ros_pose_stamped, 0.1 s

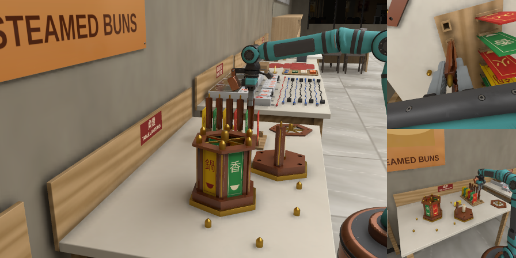R 742 -127 171, 0 0 -100, -7 100 0, 17. Camera 417 1602 580, 32 -90 -29, -94 -33 0
pose: {position: {x: 0.7417, y: -0.1269, z: 0.1715}, orientation: {x: 0.037, y: -0.999, z: -0.001, w: 0.002}}
gripper: {position: 0.0170}

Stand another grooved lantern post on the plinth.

pose: {position: {x: 0.7408, y: -0.1270, z: 0.2224}, orientation: {x: 0.035, y: -0.999, z: -0.001, w: 0.002}}
gripper: {position: 0.0000}
